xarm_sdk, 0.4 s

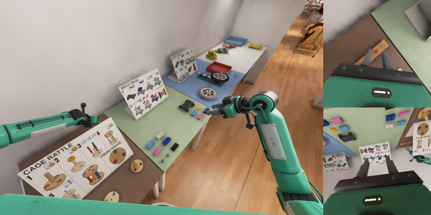R 568 -219 1167, 45 57 -69, -78 63 1, 50. L 639 507 915, 50 3 -86, 7 -100 0, 30. Base. Camera 136 6 1603, 70 4 -71, 6 -100 0
right.set_servo_cartesian([568.2, -219.1, 1167.2, 179.5, 46.3, -129.1])
right.set_gripper_position(386)
left.set_servo_cartesian([638.8, 506.7, 915.2, 179.7, -30.3, 4.2])
left.set_gripper_position(231)
base.move(0.0, 0.0, 0.0)

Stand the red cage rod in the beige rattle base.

right.set_servo_cartesian([568.5, -218.8, 1167.1, 179.4, 46.2, -129.2])
left.set_servo_cartesian([646.0, 506.1, 895.4, 179.7, -30.3, 4.3])
